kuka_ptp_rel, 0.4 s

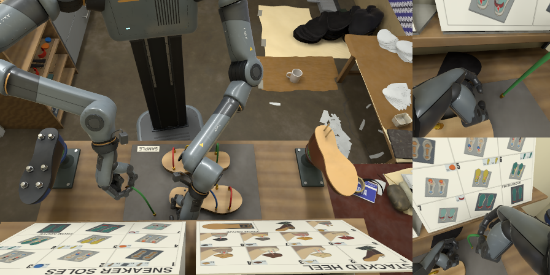R joints 56 70 -79 125 32 -64 146, 571 -132 230, 25 53 -81, 66 -71 -26, 0, tips 17 36 109, 24 52 110, 6 45 64, -14 43 56. L joints 37 19 -50 70 48 -45 53, 612 -36 51, -27 -55 -79, -96 8 28, 7, tips 17 -30 108, 25 -63 109, 6 -44 75, -13 -41 66. Torso joints 729. Base. Camera 866 6 998, -47 12 -87, 19 98 3

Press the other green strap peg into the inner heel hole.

R: PTP_REL {A1 0.00, A2 0.01, A3 0.44, A4 0.05, A5 0.27, A6 0.16, A7 0.38}
R: GRIP(0.1)
L: PTP_REL {A1 0.36, A2 -0.71, A3 0.05, A4 -1.61, A5 0.46, A6 0.97, A7 -0.62}
L: GRIP(7.3)
